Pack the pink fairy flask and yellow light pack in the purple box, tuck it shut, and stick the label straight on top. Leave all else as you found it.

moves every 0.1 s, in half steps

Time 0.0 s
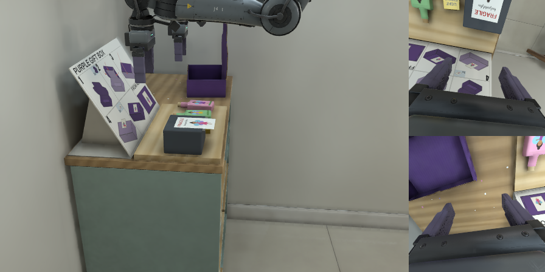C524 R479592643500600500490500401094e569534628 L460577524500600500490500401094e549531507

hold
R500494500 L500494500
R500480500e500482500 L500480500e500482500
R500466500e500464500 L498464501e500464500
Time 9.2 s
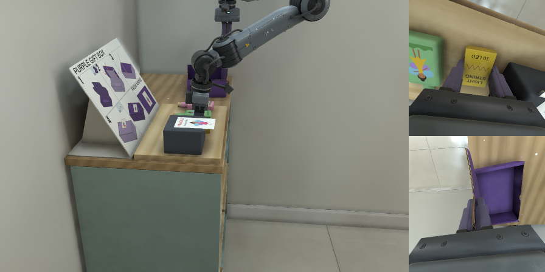C524 R525578653500600500400500493006e608528677 L497627547491600500501500400048e581530563

R519500516500464500500
R514500517500464500500
R511498519500464500500
R511498519500466500500
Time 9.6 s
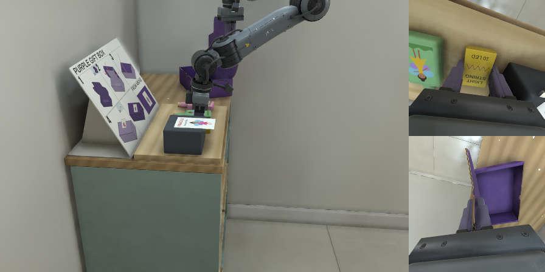C524 R529578657500600499406500466006e613529678 L497627548491600500501500400048e581530563

R510500522500466500500
R507502524502464499500
R504500524502464499500
R502498523500466500500
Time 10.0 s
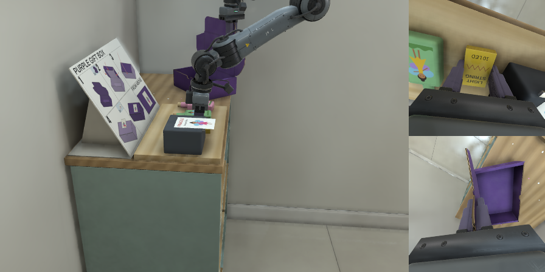C524 R530578662501600500419501441006e617530679 L497627548491600500501500400048e581530563

R499500523501466502500
R496500522501466502500
R493500525500466500500
R490498524500466500500
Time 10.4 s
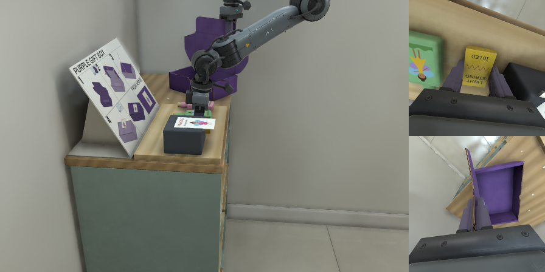C524 R529578667500600500438500422006e618530678 L497627548491600500501500400048e581530563

R490500524500464500500
R487500524500464500500
R484500523501466502500
R482498523501466502500
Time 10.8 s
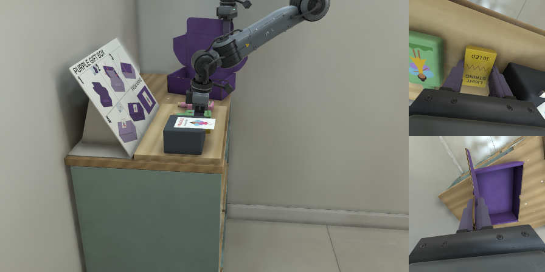C524 R527578672500600500462500408006e616530677 L497627548491600500501500400048e581530563

R480498521500464500500
R478500520500464500500
R474500518501466502500
R473500517501466502500
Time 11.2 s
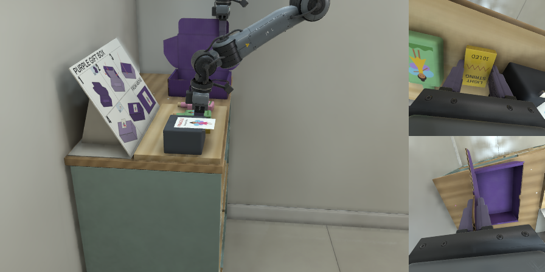C524 R522578677500600500488500401006e612529676 L497627548491600500501500400048e581530563

R471498515500464500500
R470498513500464500500
R468500513501466502500
R466500511501466502500 L500492500
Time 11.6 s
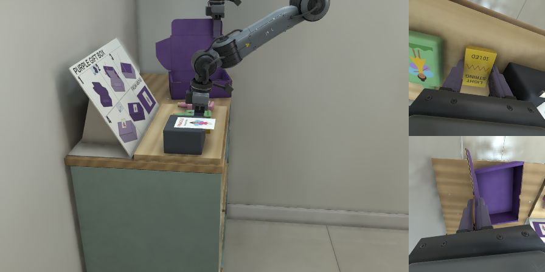C524 R515578680500600500516500401006e605527676 L497627548491600500501500400048e581530563

R464498508500466500500 L500454500
R463498506498466501500 L500416503
R463500504498464501500 L500412517502502499500
R462500502500464500500 L497426534502504499500
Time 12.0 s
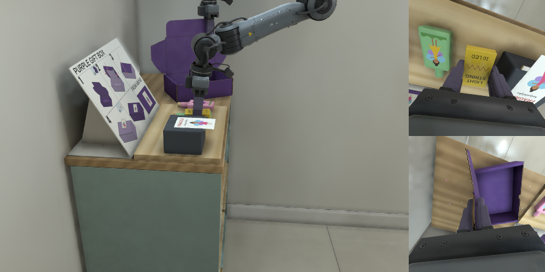C524 R507578681500600500543500410006e597525676 L497613549491600500500500400048e587530565

R458498500501466502500 L494452551499504498500
R460498499501466502500 L494474561499506498500
R461500496500464500500 L494486568500506500500
R458500493500464500500 L493490573501506502500
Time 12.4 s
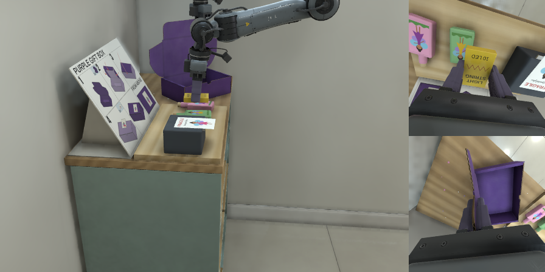C524 R498578681500600500566500425006e588520677 L495605562491600500496500400048e588530563

R459498490498466501500 L491492575500508500500
R459498487500466500500 L491492575502506499500
R458498485501464502500 L491490575502506499500
R459498483501464502500 L491490575500508500500
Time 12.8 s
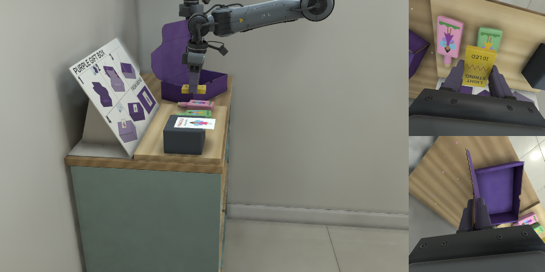C524 R488578678500600501584500446006e578514678 L493603579491600501491500400048e585530562

R461500479498466501500 L493492573500508500500
R460500477498466501500 L493492573500506500500
R460500474500464500500 L493492573500506500500
R464502476500466500510 L491492575500506500500
